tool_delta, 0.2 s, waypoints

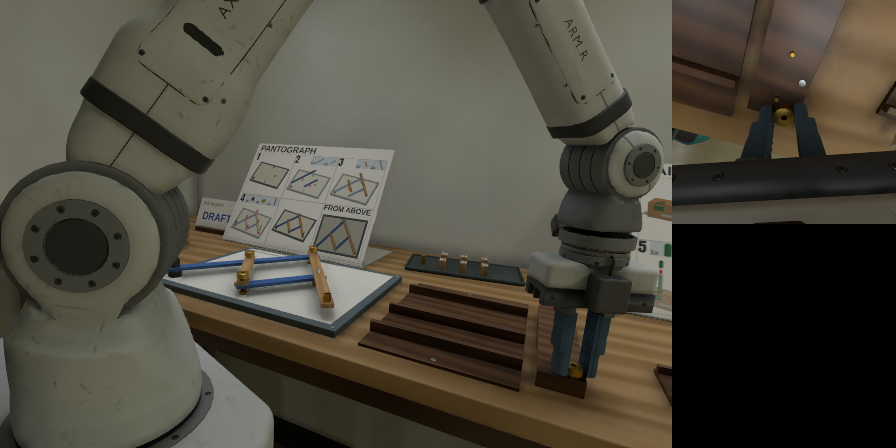R 281 222 414, 0 100 0, 100 0 -7, 19. Camera 1038, 1 18 98, 100 -5 0

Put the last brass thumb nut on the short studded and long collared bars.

R500500500500500500491
